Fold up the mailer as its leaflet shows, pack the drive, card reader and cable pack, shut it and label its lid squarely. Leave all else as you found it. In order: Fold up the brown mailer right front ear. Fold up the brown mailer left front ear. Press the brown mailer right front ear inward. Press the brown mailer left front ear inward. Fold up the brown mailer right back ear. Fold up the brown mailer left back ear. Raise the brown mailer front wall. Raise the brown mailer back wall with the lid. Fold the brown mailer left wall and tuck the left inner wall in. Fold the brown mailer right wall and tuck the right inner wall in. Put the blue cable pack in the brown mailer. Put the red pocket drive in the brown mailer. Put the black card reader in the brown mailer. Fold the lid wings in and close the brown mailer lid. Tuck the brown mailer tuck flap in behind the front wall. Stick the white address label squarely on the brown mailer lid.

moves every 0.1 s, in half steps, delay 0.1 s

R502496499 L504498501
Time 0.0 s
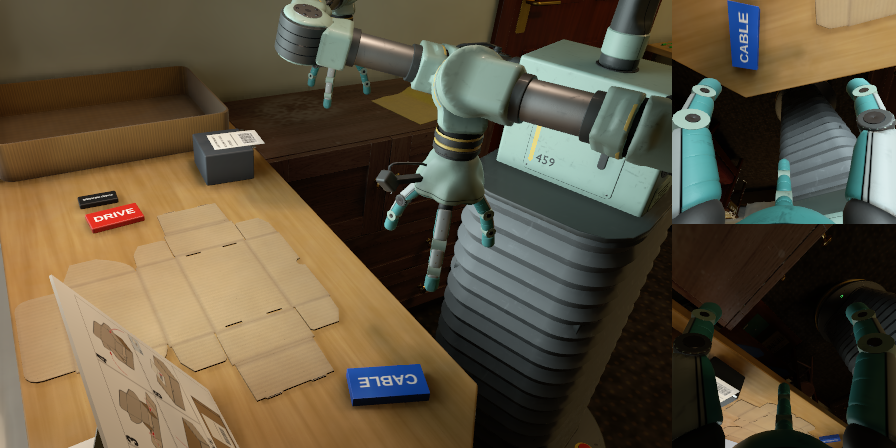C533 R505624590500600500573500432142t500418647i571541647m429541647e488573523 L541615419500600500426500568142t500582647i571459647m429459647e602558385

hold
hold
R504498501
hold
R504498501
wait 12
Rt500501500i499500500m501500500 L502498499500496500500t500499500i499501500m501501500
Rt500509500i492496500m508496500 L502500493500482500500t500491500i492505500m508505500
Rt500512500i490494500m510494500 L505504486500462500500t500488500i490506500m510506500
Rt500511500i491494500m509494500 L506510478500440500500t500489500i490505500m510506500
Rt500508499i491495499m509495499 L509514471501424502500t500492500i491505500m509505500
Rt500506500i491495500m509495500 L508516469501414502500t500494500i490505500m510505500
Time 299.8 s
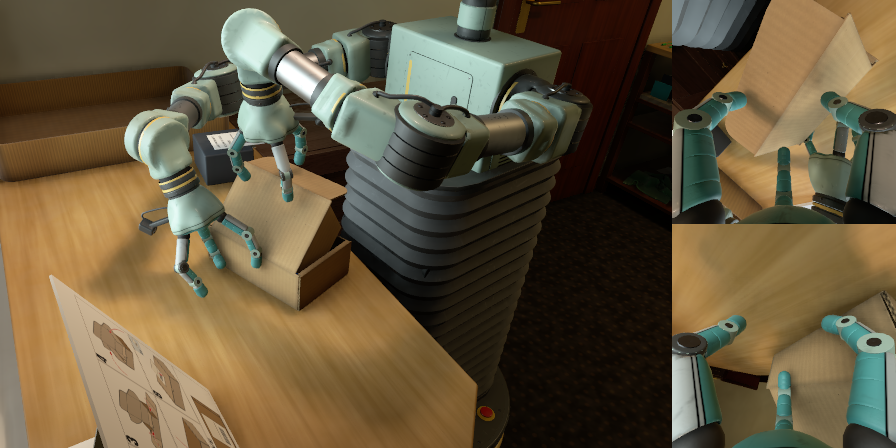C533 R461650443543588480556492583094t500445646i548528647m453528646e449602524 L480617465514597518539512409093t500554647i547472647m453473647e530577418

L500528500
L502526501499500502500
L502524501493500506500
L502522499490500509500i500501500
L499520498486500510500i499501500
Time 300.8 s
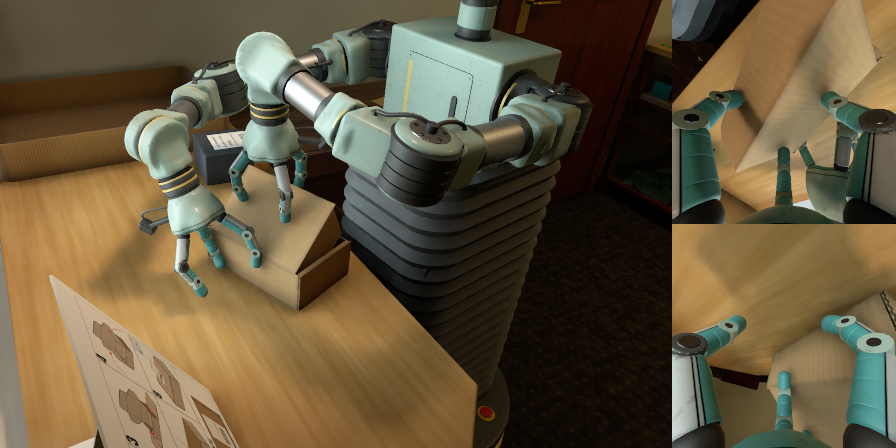C533 R461650443543588480556492583094t500445646i548527647m453528646e449602524 L479628464502600502538501407096t500554647i550471646m453473647e530581417

L496528493485500512500i495503500
L499524496485500512500i494504500
Rm499500500 L505520503483500513500
L508514508481500515500i493504500
L511512511481500515500
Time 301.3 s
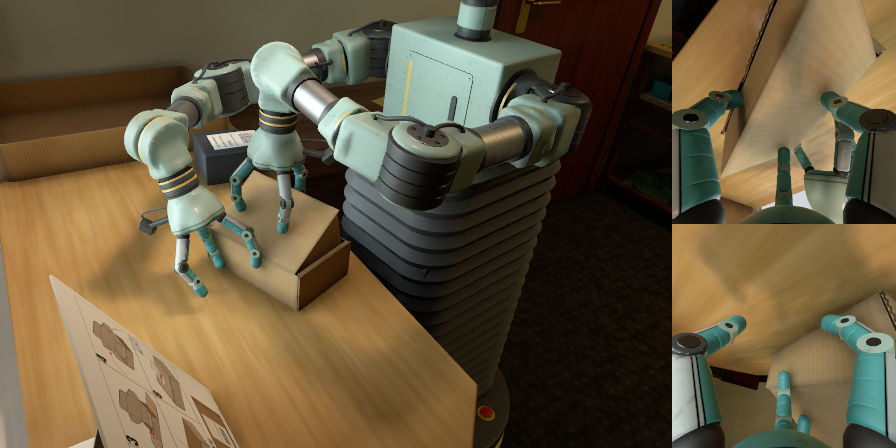C533 R461650443543588480555492583094t500445646i548527647m453527646e449602524 L479632464494600492538495408095t500554647i550471646m452473647e530582417

L511510511481500515500i493504501
L509510512483500513500i493504501
L509508510487500512500
Ri500502499 L508508508490500509500
L508508506498500501500
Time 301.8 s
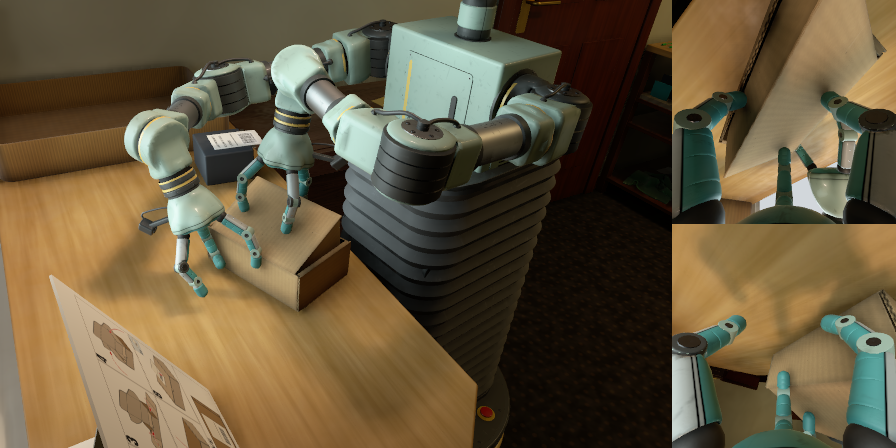C533 R461650443543588480555492583093t500445646i547527647m452527646e449602524 L480635465485597482539489409093t500554647i547473647m452473647e528582419

Rm499501500 L506508507507500494500
Rm500501500 L505508505513500488500m502499500
Ri501502500 L505510505519500485500
L505510505521500484500t500500499
Ri500502501 L505510505522500482500m503498500e504538493
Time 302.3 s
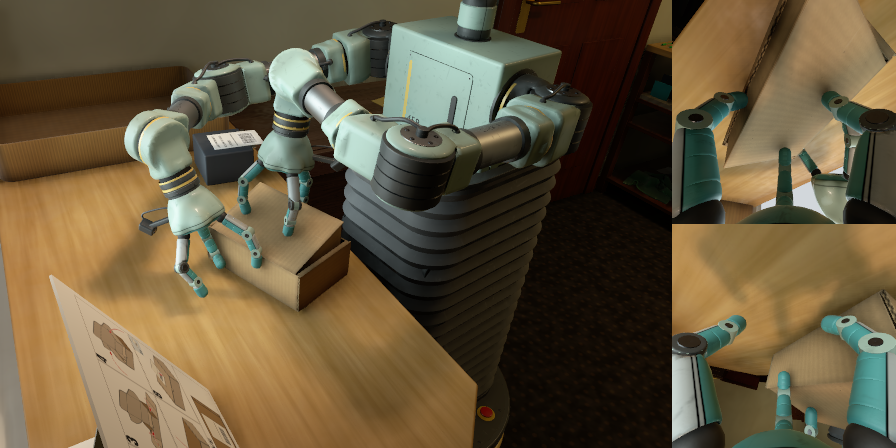C533 R461651443543588480555492583094t500445646i548527646m452528646e449602524 L481636466491599489538493408093t500555647i546474647m451473646e529584418

Ri500502501 L505510503522500482500i497501499
L505512503523500479500m504498500
L504512501522502482500i499500500
L505514503521502484500t500500501m505498501
R502498499i499500500 L502512501515502488500i501500500m505498501
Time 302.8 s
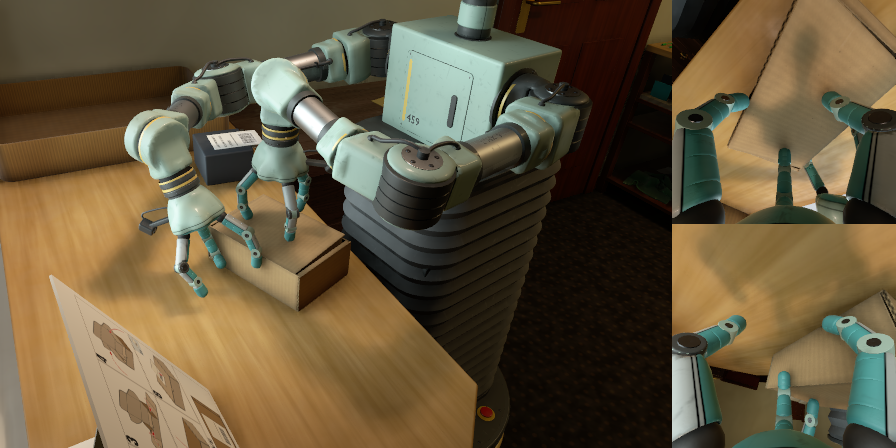C533 R461651443543588480555492583095t500445646i548529647m452528646e449602524 L481638467502600504538503408092t500555646i544474647m452472646e530590416

R499496496i500499500 L502508501510500491500i503499500m504499501
R496490493 L505498503
R493482488 L505486503t500499500i502499500
R490474486 L505468503
R492466486 L502450501m500501500
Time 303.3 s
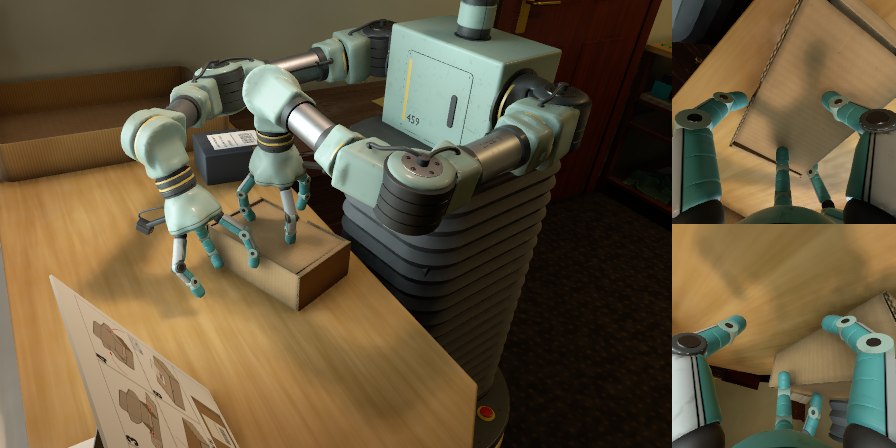C533 R459649441543588480556491583095t500445646i548528647m452528646e449600522 L482637467506600508538505408092t500555647i547473647m455471647e530591416

R495470489 L502456501m498501500
L502472501m497501500
hold
hold
hold
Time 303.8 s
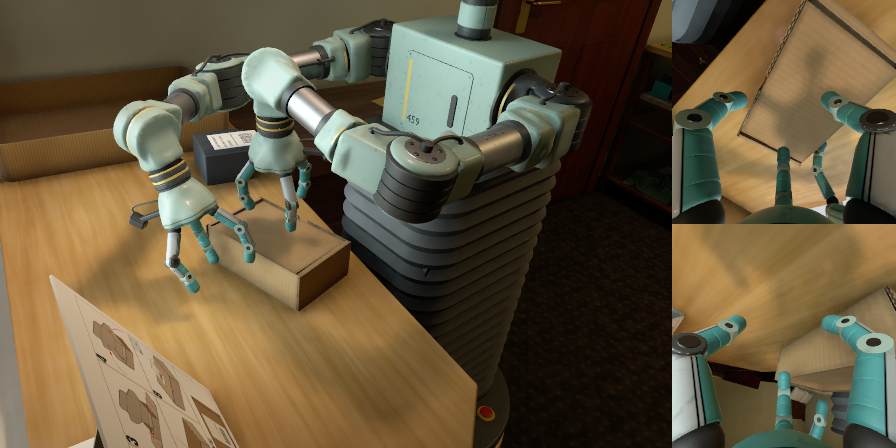C533 R458645440543588480556492583095t500445646i548528647m452528646e450598520 L482632467506599508538505408093t500555647i547473647m453472647e530587417

hold
R502494501 L502494501
R503486503e504496493 L502486501e498492501
R503474503e504484493 L502474501e498478501
R502460501e504466493 L502460501e498464501
R502448501e504454493 L502448501e498452501
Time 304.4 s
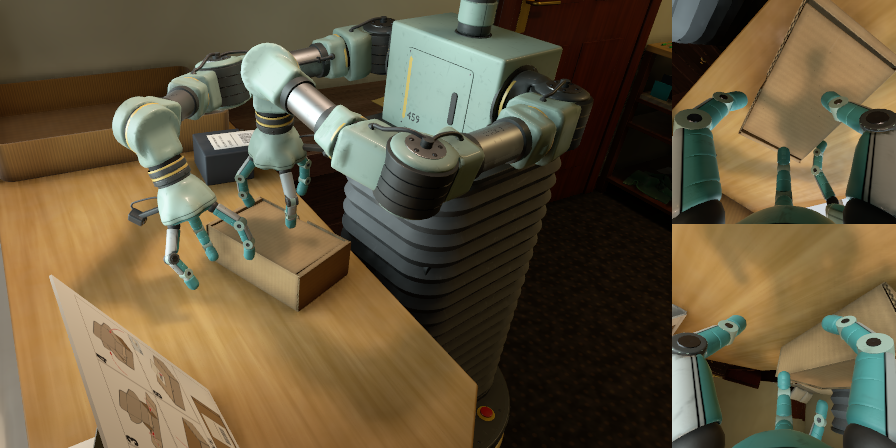C533 R458641440543588480556492583095t500445646i548528647m452528646e450596520 L482628467506599508538505408093t500555647i547473647m453472647e529584417

R502438501e504444493 L502438501e499444502
R502434501e504442493 L502434499e499440502
R502442501e504448493 L502444499e498448501
R503450503e504452493 L502450501e498454501
R502446501e504448493 L502446501e498450501
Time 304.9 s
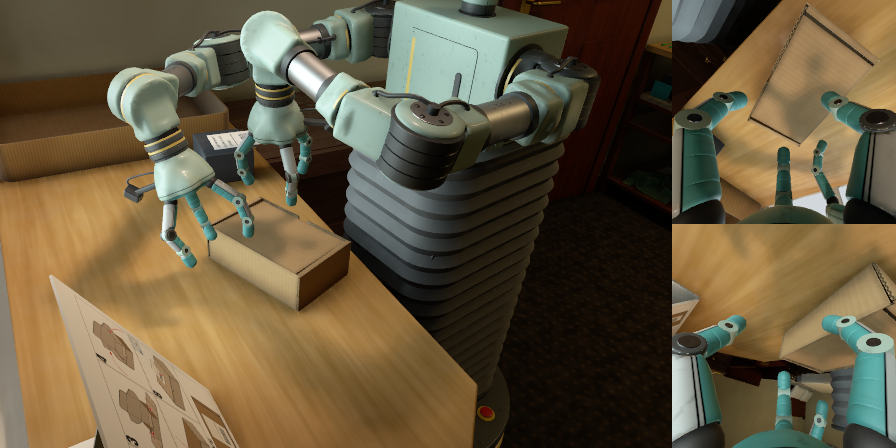C533 R458631440543588480556492583095t500445646i548528647m452528646e450585520 L482618467506599508538505408093t500555647i547473647m453472647e529573417

R504444501e504446493 L502444501e498448501
R504440501e504444493 L502440501e498444501
R505442503e504444493 L502444501e498446501
R503438503e504440493 L502438501e498442501
R503438503e504440493 L502438501e500442500
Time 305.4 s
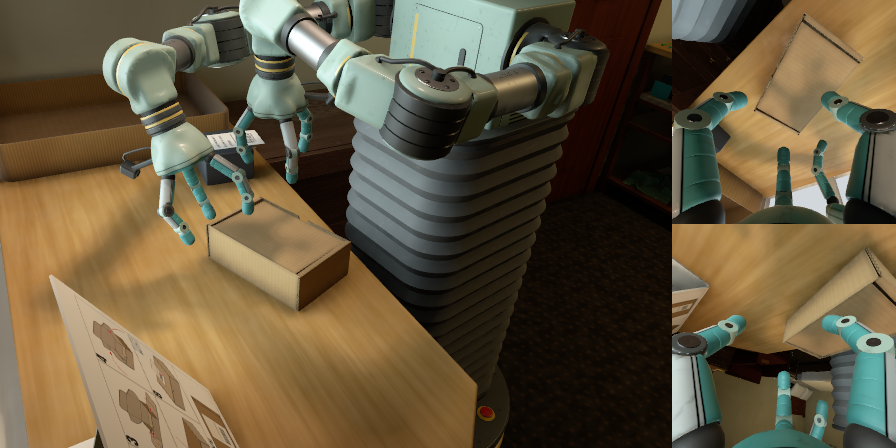C533 R458620440543588480556492583095t500445646i548528647m452528646e450574520 L482607467506599508538505408093t500555647i547473647m453472647e529562417

R502436501e504438493 L502436501e500438500
R502440501e504442493 L502440501e500444500
R502446501e504448493 L504446499e500450500
R502452501e504454493 L504452499e498454501
R502456501e506456492 L502456499e498458501
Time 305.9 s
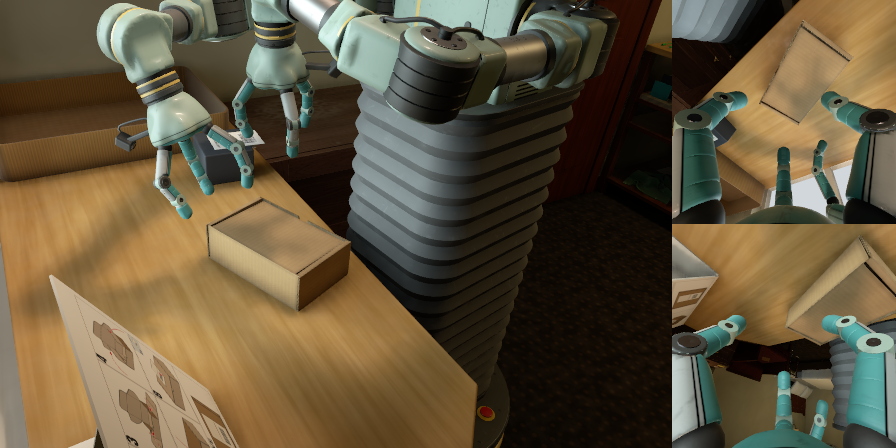C533 R458609440543588480556492583095t500445646i548528647m452528646e450563520 L482596467506599508538505408093t500555647i547473647m453472647e530551417

R503450503e506452492 L502450501e498452501
R505446503e506446492 L502446501e498448501
R505446503e506446492 L502446501e498448501
R505456503e506454490 L502458501e501456502
R504470501e506468490 L502472501
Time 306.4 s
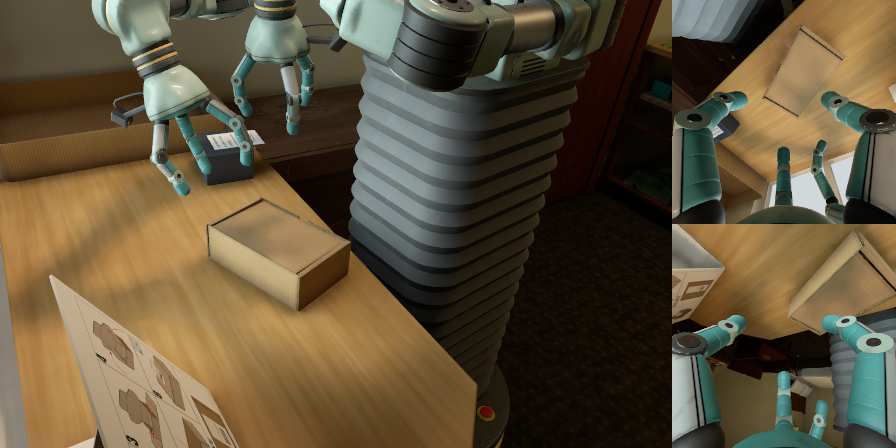C533 R458599440543588480556492583095t500445646i548528647m452528646e450553520 L482586467506599508538505408093t500555647i547473647m453472647e529541417

hold
R502494501
hold
hold
hold
